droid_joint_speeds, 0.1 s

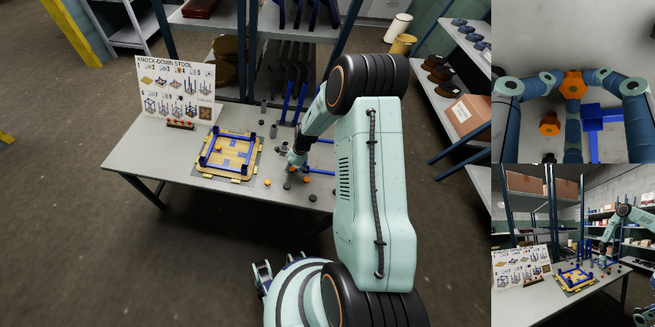R joints 14 45 104 5 23 42, 448 -121 29, 0 0 -100, 49 -87 0, 23, tips 0 -19 146, 17 10 146, -17 10 146. Torso joints 267. Base. Camera 42 195 783, 54 -12 -84, -21 -98 0

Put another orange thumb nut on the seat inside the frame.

[0.00, -0.07, 0.03, -0.01, 0.04, 0.01, 0.96, 0.000, 0.060, -0.046, -0.067, -0.036, -0.072, 0.064, -0.042, -0.073, 0.000, 0.000, 0.000, 0.00]
